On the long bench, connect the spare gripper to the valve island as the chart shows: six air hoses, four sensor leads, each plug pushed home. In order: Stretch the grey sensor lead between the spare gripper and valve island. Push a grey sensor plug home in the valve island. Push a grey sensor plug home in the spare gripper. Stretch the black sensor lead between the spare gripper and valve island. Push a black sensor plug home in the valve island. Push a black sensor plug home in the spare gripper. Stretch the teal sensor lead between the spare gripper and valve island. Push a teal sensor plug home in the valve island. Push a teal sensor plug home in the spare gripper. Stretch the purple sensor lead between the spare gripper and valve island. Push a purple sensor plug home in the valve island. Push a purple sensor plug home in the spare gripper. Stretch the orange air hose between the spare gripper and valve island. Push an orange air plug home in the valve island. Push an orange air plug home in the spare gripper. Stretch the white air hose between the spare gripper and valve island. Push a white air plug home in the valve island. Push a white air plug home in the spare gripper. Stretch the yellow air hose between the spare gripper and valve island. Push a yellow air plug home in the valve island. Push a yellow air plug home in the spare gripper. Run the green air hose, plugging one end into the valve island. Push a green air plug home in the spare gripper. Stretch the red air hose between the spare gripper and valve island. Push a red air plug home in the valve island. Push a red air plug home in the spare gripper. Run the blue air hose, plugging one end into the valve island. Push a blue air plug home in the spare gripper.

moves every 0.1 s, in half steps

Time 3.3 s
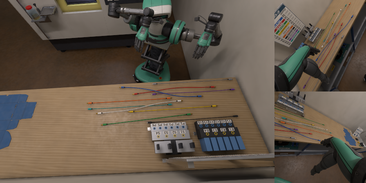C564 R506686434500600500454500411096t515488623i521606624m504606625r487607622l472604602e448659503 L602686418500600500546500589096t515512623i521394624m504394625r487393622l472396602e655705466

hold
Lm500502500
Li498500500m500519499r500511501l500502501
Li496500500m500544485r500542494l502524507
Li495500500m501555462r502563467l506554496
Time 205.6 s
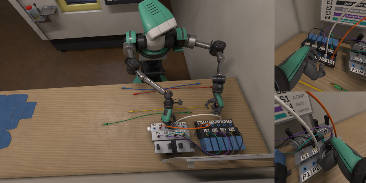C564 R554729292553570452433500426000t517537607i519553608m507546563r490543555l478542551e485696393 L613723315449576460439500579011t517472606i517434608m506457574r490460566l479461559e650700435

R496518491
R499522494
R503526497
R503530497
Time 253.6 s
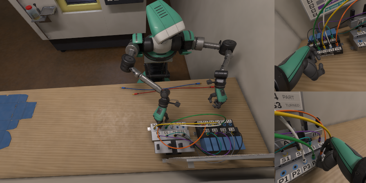C564 R537725297534588466432498427008t517532606i517565608m506543575r490540566l479539560e474681390 L621724328481597483465509593005t518467606i518439607m506457574r490460566l479461560e665696433

R414472580508476523500t501502498i501496498m500500498r500500499l500500499 L522512517508514477500
R409482582510472528500t500498500i500498500m500500499r500499500l499500500 L522516515508514477500
R410488580513470529500t500499499i500498499r500499500l500500499 L523518514508512479500
R413496567513468531500t500506498i501493498m500500498r500500498l500500499e421490553 L521520513508512479500
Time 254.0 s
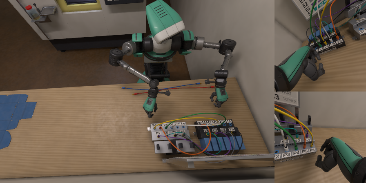C564 R519721314523594476447491416007t518531606i518562607m506543573r490540566l478539559e454676400 L626727331495599490476509597005t518467606i518439607m506457574r490460566l479461560e666696434

R415506556511468532500t500501500i500499500m500500501r500501500l501500500e431496551 L521520513508514479500
R418516542512466534500t501505499i501495499m500500499r500501499l501500499 L521522513508514477500
R421526529514464533500t500497502i499503502m500500502r500500502l500500501 L521522513508512477500e504498505
R423534518515464535500r500500501l500500501 L520522511508512477500e504498505
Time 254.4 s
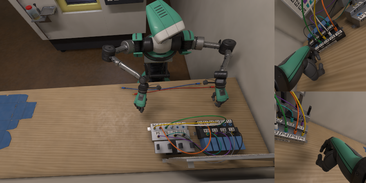C564 R501724323505599487471489405000t518535605i519558607m507543573r490540565l479539558e441677410 L631731334510599495486507599005t518467606i518439607m506457574r490460566l479461560e666697435

R424538511514464538500 L518522512507514480500e504500505
R425544508512462538500 L521524513508514479500e504506505
R426542505511462537500i500501500 L520522511508514477500e504506505
R426544505513462536500 L520522511508512477500e504506505
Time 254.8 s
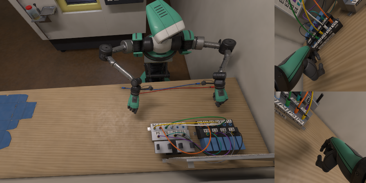C564 R485733325481598493499493400005t518532606i518561608m507543574r490540566l479539560e434680414 L636736337525597498497503600005t518467606i518439607m506457574r490460566l479461560e667697436

R431540506512466534500 L518520512507512480500e504504505
R455526506508478523500 L512514508503508488500e504502505
hold
R498500501501498502500 L501500502
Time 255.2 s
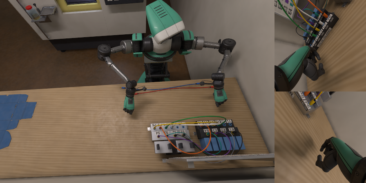C564 R475738326467594494516500401005t518532606i518562608m507543574r490540566l479539560e431683417 L639738338534594499503500600005t518467606i518439607m506457574r490460566l479461560e667698437

hold
hold
B499500500
B492503500
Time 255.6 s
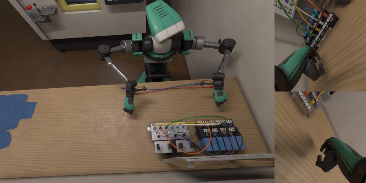C564 R475738326466594495516500401005t518532606i518562608m507543574r490540566l479539560e431683417 L639738338534594499502500600005t518467606i518439607m506457574r490460566l479461560e667698437

B479507501
L502498506500500500500 B463511501
B452514502
B445516502
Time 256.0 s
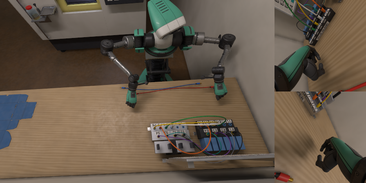C564 R480738342467594494517500401005t518532606i518562608m507543574r490540566l479539560e435683430 L644738355534594499502500600005t518467606i518439607m506457574r490460566l479461560e671698451

B444517502
L499502498 B448516501
B458513501
B471508501
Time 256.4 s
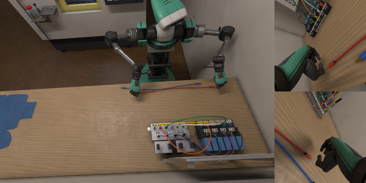C564 R486738362466594494517500401005t518532606i518562608m507543574r490540566l479539560e441683450 L650738375534594499502500600005t518467606i518439607m506457574r490460566l479461560e677698472

B486504501
hold
hold
hold
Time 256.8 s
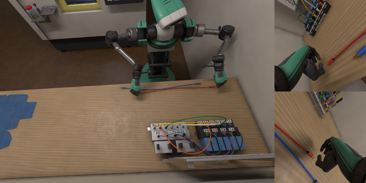C564 R486739362467594495517500401005t518532606i518562608m507543574r490540566l479539560e442683454 L650739376534594500502500600005t518467606i518439607m506457574r490460566l479461560e678698476

hold
hold
hold
hold
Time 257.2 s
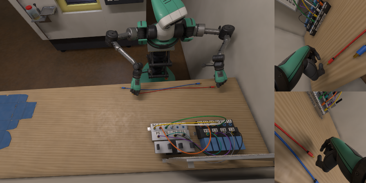C564 R486738363467594494517500401005t518532606i518562608m507543574r490540566l479539560e442683454 L650738377534594499502500600005t518467606i518439607m506457574r490460566l479461560e678698476

R511508500497500514500 L488508497500498485500
R523512503495500530500 L474514496500498470500
R531516506494500537500e540484461 L465518495501498462500
R530516505492500538500e539496459 L467520494501496462500
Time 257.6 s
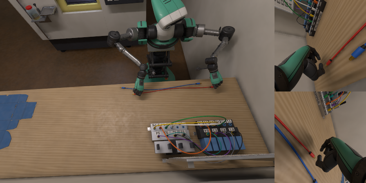C564 R490741364449586492517500401005t518532606i518562608m507543574r490540566l479539560e447681449 L646741376552586500500500600005t518467606i518439607m506457574r490460566l479461560e675696470

R530518505492498538500e541500459 L467520494501496461500
R528518503495498535500 L470520495500498463500
R516508502497500523500 L481510495501498476500
R507502501
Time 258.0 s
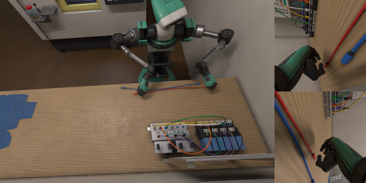C564 R493743364433573488517500402005t518532606i518562608m507543574r490540566l479539560e455680441 L642744375568573502498500600005t518467606i518439607m506457574r490460566l479461560e669694460

hold
hold
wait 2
L501500502
hold
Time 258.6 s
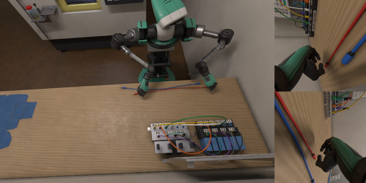C564 R493743364433573488517500402005t518532606i518562608m507543574r490540566l479539560e455680441 L642744375568573502498499600005t518467606i518439607m506457574r490460566l479461560e669694459

hold
hold
R499520503500498500500 L501518502500504500500
R499540503500496500500 L500538504500506500500
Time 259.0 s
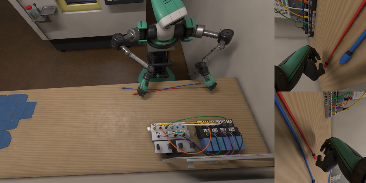C564 R493745364433573488518500402005t518532606i518562608m507543574r490540566l479539560e455681441 L642746376568573501500499600005t518467606i518439607m506457574r490460566l479461560e669695460

R499546503500496500500 L501544506500506500500
R499534503t500503500i500497500 L499534503t500497500i500502500
R499522503500498500500t500505500i501495500 L501520502t499495500i500504500
R501510502i501495500 L500510500i500505500
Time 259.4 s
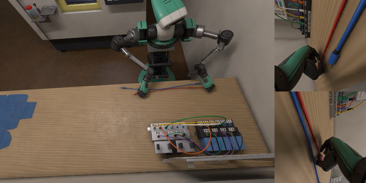C564 R493752364433573487520500402000t518536606i519558608m507543574r490540566l479539560e455684440 L642752376568573499502500600000t517464606i518441608m506457574r490460566l479461560e670697460

Ri501495500 Lt500498500i501505500
Ri500495500 L498502501500502500500t500499500i500505500
Rt500501500i500495500 Li500505500
Rt500502499i501495499 Lt500498500i500505500
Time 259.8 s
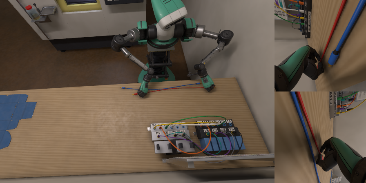C564 R493752364433573486520500402000t518536607i519555609m507543574r490540566l479539560e455684440 L642752376568573498502500600000t517463607i519444608m506457574r490460566l479461560e670697460

R498504501t500503500i501494499 Lt500497500i501505500
Rt500505499 L501504502t500495500i501506499
Rt500504498i500496498
R498504501t501513492i502488492m500500497r500500498l500500498 Lt501495496i501506496
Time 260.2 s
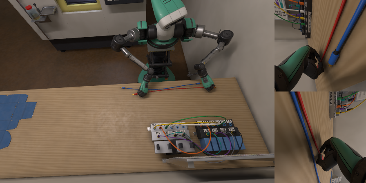C564 R493752364433573486520500402000t518537607i519554609m507543574r490540566l479539560e455684440 L642752376568573498502500600000t517462608i519445610m506457574r490460566l479461560e670697460

Rt503520486i505481485r500500497l501500497 Lt502486491i503514491m500500497r500500497l500500498
Rt503522484i505479484m500500497r500500497 Lt504479485i505521485
R501500502501500497500m500500497r500500497l501501497 L501500502501500502500t504478484i505522484m500500497r500500497l501500497
R507480501503502481500m500500497r500500497 L494480502500498520500i505521484m500500497r500500497l501499497e505490513
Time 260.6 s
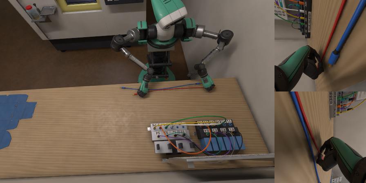C564 R493752364435574487520500402000t518538606i519553608m507543570r490540562l479540556e455684440 L642752376567574499502500600000t518461607i519447608m506457571r490460563l479461557e670698460

R513458501504506464500m500500497r500500497l500500498 L487460501499496538500m500500497r500500497
R518442501504510453500m500500497r500500497l500500498 L480442500498496546500t503480486i504519486m500500497r500500497l500500498
R519442505505510450500t502518488i504482488m500500497l500500498 L478442500499496548500t502483489i503516489m500500497r500500497l500500498
R525444509505508450500t501514491i503486491m500500497r500501497l500501498 L474442500498496551500t502488493i503512493m500500497l500500498
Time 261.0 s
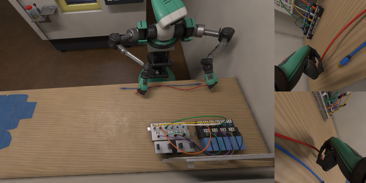C564 R498742365461592493514498401000t518538607i519553608m507543566r490540559l479540553e449683446 L637742376540592500499501600000t518461607i519446608m506457567r490460559l479460554e673696466

R531446511503508451500t501511494i502489494m500500497l500501498 L470446502498496551500t501489493i502511493m500500497r500499497l500499498
R535448516505510450500m500500497r500501498l500501498 L464446502497496549500m500500497l500499498
R538448518506510452500i502489493m500501498r500501499e482498523 L460446502497498549500m500499498l500499498
R541450520506508452500t501512492i502488492l500501499 L461446501499496548500m500499498r500499499e503496516
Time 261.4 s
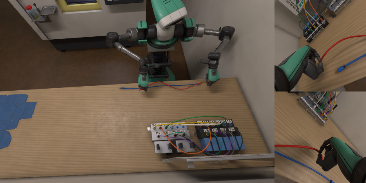C564 R507731369494600497507498400000t518538607i519553609m507544563r490541557l478541551e444684451 L628732376506600499496501600000t518462607i519447609m506456564r490459557l478459551e675696470

R546452517505508455500t501511493i502489493m500502499r499501499 L467450499500496546500t502487492i503512492m500499499l500499499e501490513
R552454510504508459500i502489493r499501499 L473454494498496540500t501488493i502511493m500499499r499499499e503496507
R560462503504508464500r499502499 L480462489498496536500r499499499e502502504
R569466493503508471500 L490466482498496531500
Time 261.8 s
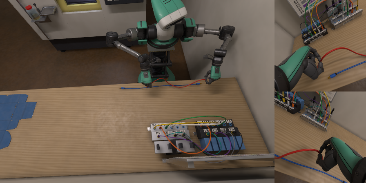C564 R519722370522598499501499400000t518537607i520553608m507546562r490543556l478542551e443683452 L621723375479598498493500600000t518462607i520447609m506455562r490458556l478458551e675695472

R579470486501508476500r500501500 L499468477498494525500t501489493r500499500
R586474478501506482500 L507474471499494518500
R592476472501506487500 L516478465499494513500
R598480465501506491500 L522480460499494509500
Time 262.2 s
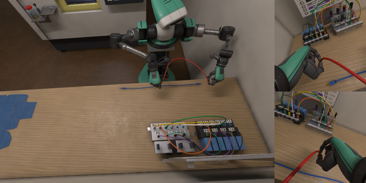C564 R538717366533594499496501400000t518537607i520553608m507546562r490543556l478542551e452680444 L623717368467594497489500599000t518462607i520447609m506455562r490457556l478458551e674694469

R604484462499506494500t501514492i502487492e587472450 L528482458498494505500
R607484461498506496500t501516490i502485490e595476453 L530484459500494504500
R606482459498508496500t502518489i503483489 L530484459499494503500
R606484459498508496500t502520487i504482487 L528484458499494503500
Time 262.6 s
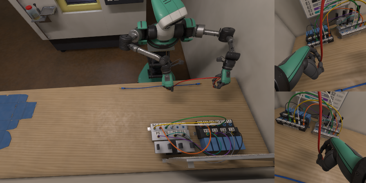C564 R560714357536593498491501400000t518538607i519553608m507546562r490543556l478542551e471676434 L629714359464593495485500599000t518462607i520447609m506455562r490457556l478458551e672693464

R598484460498506494500t503522485i505480485 L527482460499494503500t501488492i501512492
R561490476t503523484i505479484 L518490475499496503500t501489493i501511493
R523494492
R500496500 L498498501
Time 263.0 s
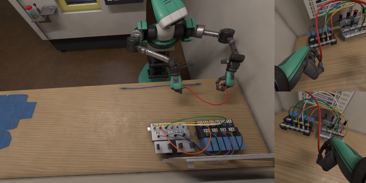C564 R571712353537593497490501401000t518538607i519553608m507546562r490543556l478542551e485676429 L631712355463593494483499599000t518462607i520447608m506455562r490457556l478458551e669692461

Rt502519487i504482487
Rt502515491i503486491m500500499r500501499l500501499
Rt501511493i502489493
Rr500500499
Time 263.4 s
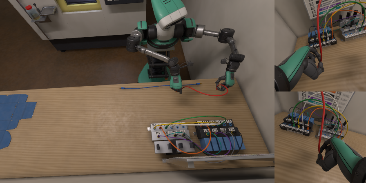C564 R571712353538593497490500401000t518537607i520553608m507546561r490544555l478543550e485676429 L631712355463593494483500599000t518462607i520447608m506455562r490457556l478458551e670692461

Rm500500501l501499501
Rr500499500 L501498502
hold
hold
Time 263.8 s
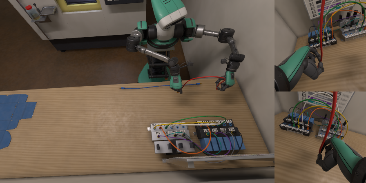C564 R570712353538593496490500401000t518537607i520553608m507546562r490543555l478542551e485676429 L632712355463593494483500599000t518462607i520447608m506455562r490457556l478458551e670692461

L500500500
B501500500
B506500500
B514500500
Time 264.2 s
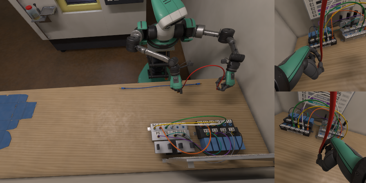C564 R570711352538593496490500401000t518537607i520553608m507546562r490543555l478542551e485676429 L632712354463593493483500599000t518462607i520447608m506455562r490457556l478458551e670692460

B521499500
B527499500
B531499499
B533499499
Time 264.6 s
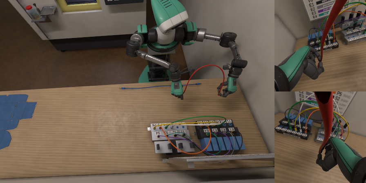C564 R570712340537593496489500401000t518537607i520553608m507546562r490543555l478542551e485676418 L631712342463593494483500599000t518462607i520447608m506455562r490457556l478458551e670692450

B533498500
B531498500
B528499500
B522499500
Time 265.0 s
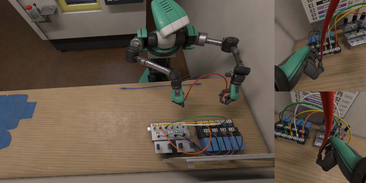C564 R570712327538593497489501401000t518537607i520553608m507546562r490543555l478542551e485676406 L631712329463593494483500599000t518462607i520447608m506455562r490457556l478458551e669692437

B516499500
hold
hold
hold
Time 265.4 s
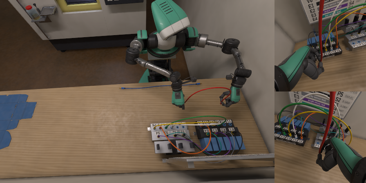C564 R570712325538593496489500401000t518537607i520553608m507546562r490543555l478542551e485676402 L631712327463593494483500599000t518462607i520447608m506455562r490457556l478458551e669692433

hold
hold
hold
hold
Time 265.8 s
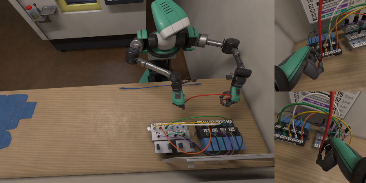C564 R570712325537593496489500401000t518537607i520553608m507546562r490543555l478542551e485676402 L631712327463593494483500599000t518462607i520447608m506455562r490457556l478458551e669692433

hold
hold
hold
hold
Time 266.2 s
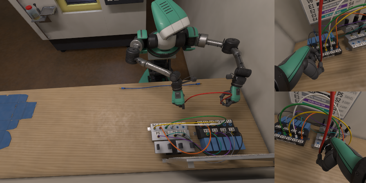C564 R570712325538593496489500401000t518537607i520553608m507546562r490543555l478542551e485676402 L631712327463593494483500599000t518462607i520447608m506455562r490457556l478458551e669692433

hold
hold
R517508499497508493500 L522510465495488509500
R534516494496518484500 L543520427492476517500
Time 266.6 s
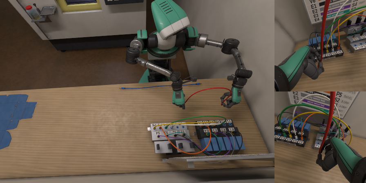C564 R572713325540591494486500401000t518537607i520553608m507546562r490543555l478542551e485676402 L634713322460591490478501598000t518462607i520447608m506455562r490457556l478458551e669693432

R544524490494522481500 L551528411490468522500t501487493i501512493
R538524486494524481500 L546526415488466523500t502485491i502514491
R531522487493524483500 L537524428487464521500t502483489i502516489
R522520484493526483500 L528522438486462519500t503481487i504517487
